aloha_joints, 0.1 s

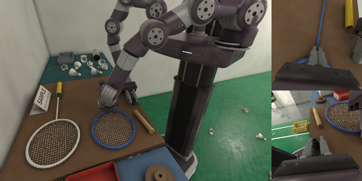R joints 52 69 69 58 67 53 -17, 241 -154 19, 29 82 -50, 94 -33 0, 24. L joints -36 87 19 46 69 40 45, 385 -208 18, -21 -58 -78, -94 35 0, 6. Torso joints 877. Base. Camera 692 355 490, -58 -64 -50, -74 67 2
[-0.621, 1.522, 0.327, 0.801, 1.210, 0.694, 0.788, 0.06, 0.903, 1.206, 1.197, 1.015, 1.171, 0.919, -0.290, 0.25, 0.877, 0.000, 0.000, 0.000]

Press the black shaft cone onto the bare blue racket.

[-0.624, 1.519, 0.329, 0.801, 1.216, 0.690, 0.784, 0.00, 0.902, 1.190, 1.203, 1.026, 1.175, 0.917, -0.293, 0.00, 0.876, 0.000, 0.000, 0.000]
